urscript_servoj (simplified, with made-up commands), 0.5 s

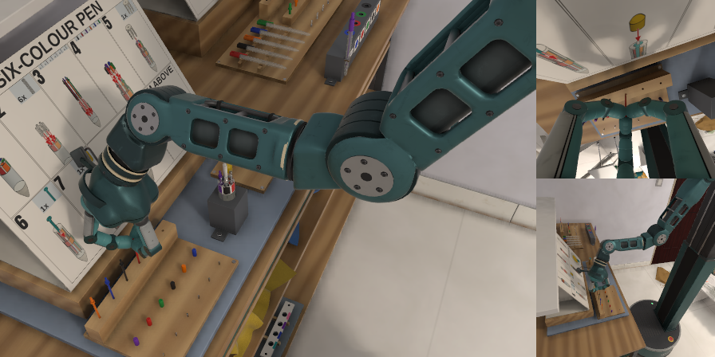R joints -4 21 67 29 -58 131, 543 80 106, 0 0 -100, -72 -69 0, 1, tips 0 -8 136, 8 4 137, -8 4 137. Torso joints 834. Base. Camera 146 419 760, 32 -61 -73, -89 -46 0
servoj([-0.0733, 0.3592, 1.1746, 0.5076, -1.0200, 2.2929])
rq_move(254)
set_thumb([0.000, -0.008, 0.136])
set_index([0.008, 0.004, 0.137])
set_middle([-0.008, 0.004, 0.137])
set_torso([0.834])
set_base([0.000, 0.000, 0.0000])

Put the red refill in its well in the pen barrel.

servoj([0.0061, 0.3171, 1.4376, 0.5288, -1.2944, 2.2620])
rq_move(255)
set_thumb([0.000, -0.001, 0.130])
set_index([-0.003, -0.002, 0.127])
set_middle([0.003, -0.002, 0.127])
set_base([0.000, 0.000, 0.0003])
